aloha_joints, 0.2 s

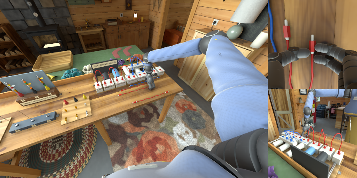R joints 93 39 -122 84 -67 -3 -48, 822 -405 4, 2 -19 -98, -100 -6 -1, 10, tips 0 -18 159, 15 15 160, -15 14 158. Torso joints 758. Base. Head -16 46. Camera 118 -13 763, 67 -20 -71, -28 -96 0
[1.626, 0.688, -2.133, 1.459, -1.176, -0.044, -0.845, 0.06, 0.000, -0.018, 0.159, 0.015, 0.015, 0.160, -0.015, 0.014, 0.158, 0.758, 0.000, 0.000, 0.000, -0.279, 0.801]

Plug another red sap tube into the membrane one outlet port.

[1.622, 0.685, -2.135, 1.454, -1.172, -0.047, -0.846, 0.05, 0.000, -0.016, 0.158, 0.015, 0.013, 0.159, -0.015, 0.014, 0.159, 0.758, 0.000, 0.000, 0.000, -0.279, 0.801]
